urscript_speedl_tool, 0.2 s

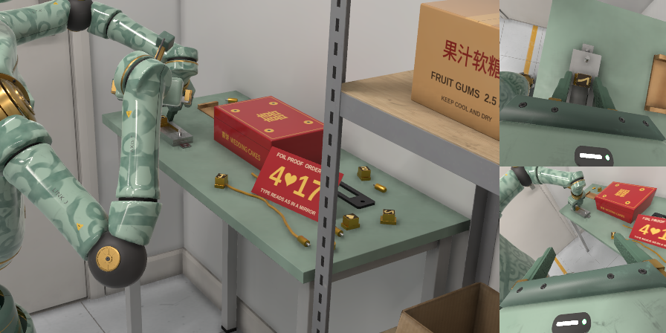R -166 511 1467, -1 45 89, 99 10 -4, 110. L -211 747 1992, -29 84 45, 85 2 53, 40. Base. Camera 1581, 1 40 91, 100 -2 0

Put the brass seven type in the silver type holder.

speedl(in_tool([0.000, 0.000, 0.000, 0.00, 0.00, 0.00]), a=5) # right
rq_move(0) # right
speedl(in_tool([0.030, 0.003, -0.045, 0.00, 0.00, 0.00]), a=5) # left
rq_move(162) # left
set_base([0.000, 0.000, 0.00])
